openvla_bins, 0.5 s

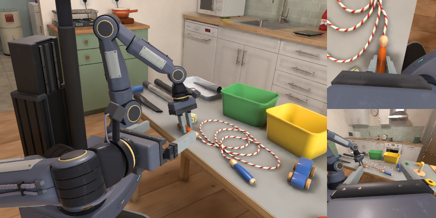R 6 47 601, 60 -26 76, 80 14 -58, 110. L 94 80 1157, 19 96 20, -80 27 -54, 23. Base. Camera 573, 2 -91 -42

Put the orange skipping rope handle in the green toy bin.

128 128 128 128 128 128 255 137 73 107 133 125 122 45 128 128 128
